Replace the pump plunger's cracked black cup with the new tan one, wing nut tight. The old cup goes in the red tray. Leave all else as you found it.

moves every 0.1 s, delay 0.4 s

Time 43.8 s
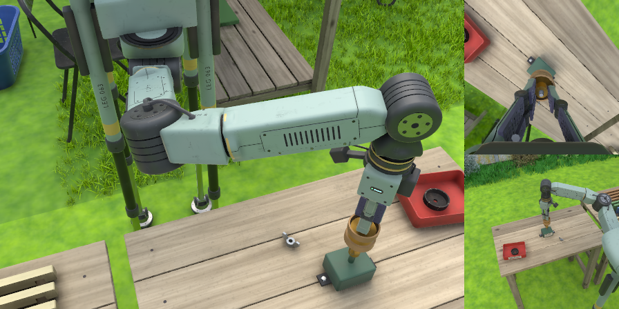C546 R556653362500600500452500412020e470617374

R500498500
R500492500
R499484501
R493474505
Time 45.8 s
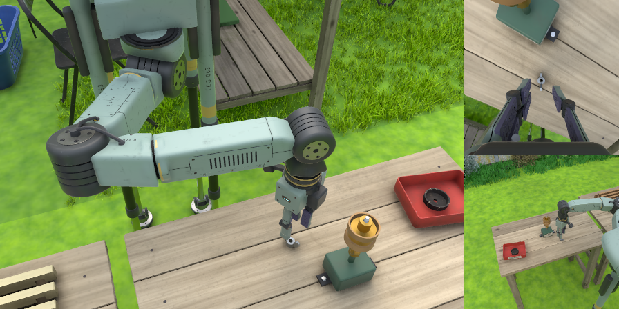C546 R529684378500600500434500425038e439627371

hold
R500501500
R500508500
R500516500500501500488
R501519500
R501517500500500500471
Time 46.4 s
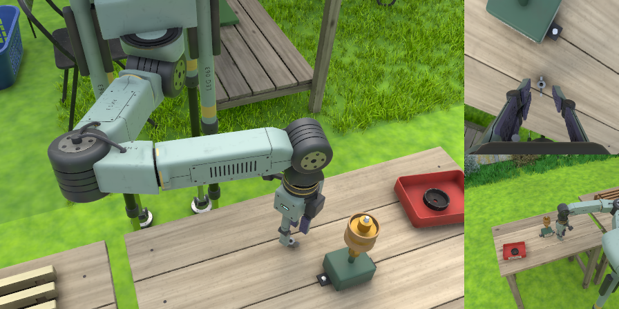C546 R529688378500600500434500425038e439630370

R500510500
R500504500
R500501500
hold
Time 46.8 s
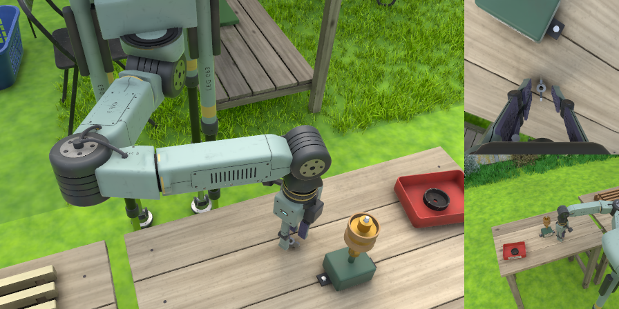C546 R529692378500600500433500426035e439633370

R500496500
R500488500
R500474500
R500462500
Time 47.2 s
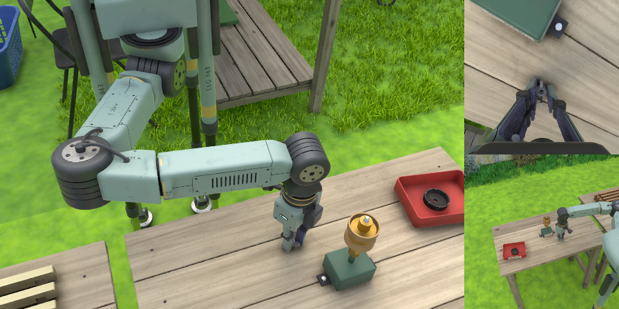C546 R529695378500600500433500426016e439634370

R500450500
R500442500500501500500
R502437499500505500500
R505435497500510501500e510463510
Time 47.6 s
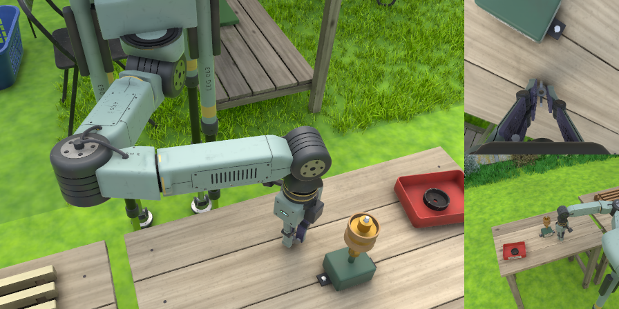C546 R529690378500600500433500426016e439631370

R512438493500516501500e518462511
R520443487500520500500e526465510
R534463479500521500500
R546481471500519500500
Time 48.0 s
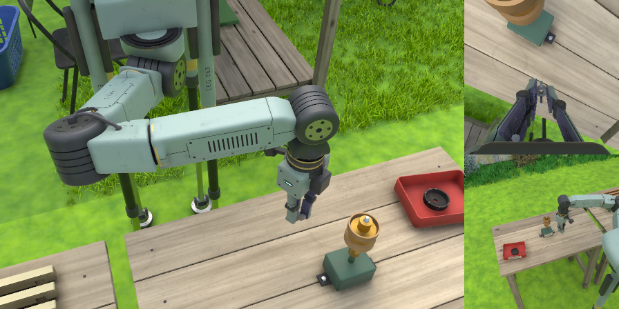C546 R530668378501600500431501427016e440621373

R547496471500514500500
R541501474499508499500
R528506482498504499500
R518508488
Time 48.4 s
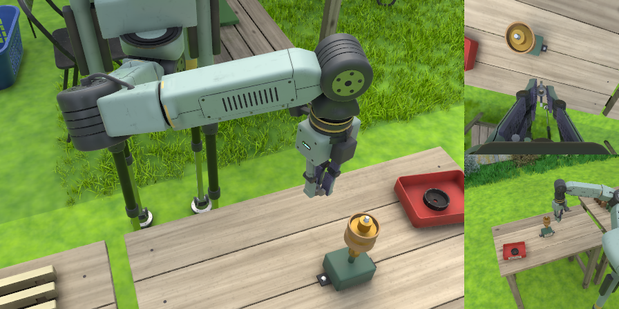C546 R537645373500600500415500447016e450607376

R509507494
hold
R500501499
hold
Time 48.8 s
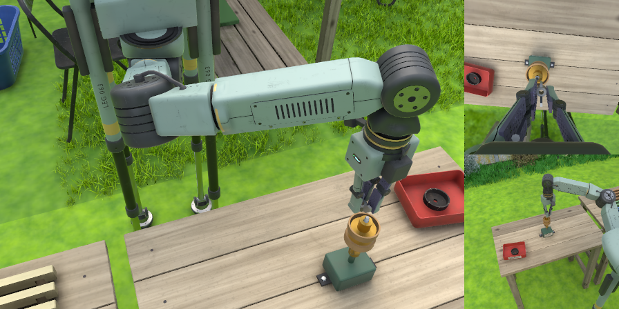C546 R554644363500600501409500459016e468607377

hold
hold
hold
R500501500
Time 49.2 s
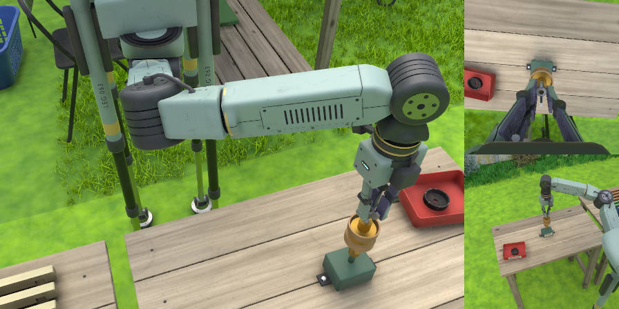C546 R556646362500600500409500459016e470608377

hold
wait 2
R500503500
R500505500
R500507499
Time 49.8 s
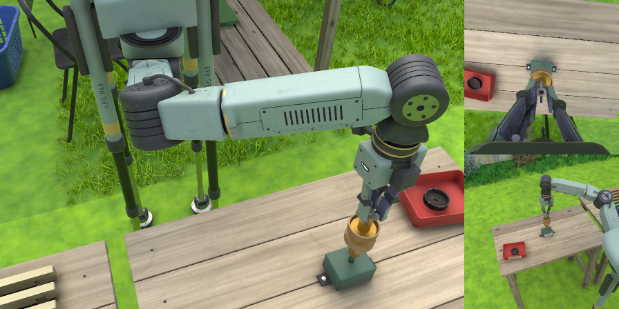C546 R556646362500600500409500459016e470608377

R500505500
R500504500
R500503500500502500500
R500502500501513500500
R500502500500526500500
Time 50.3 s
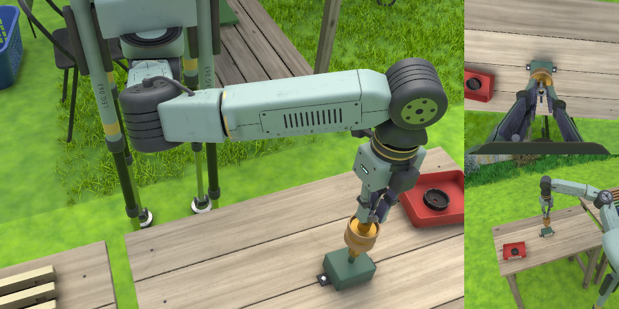C546 R556648362500600500409500459016e469609377

R500502500500539500500
R500502500500547500500
R500502500500551500500e500499501
R500502500500553500500
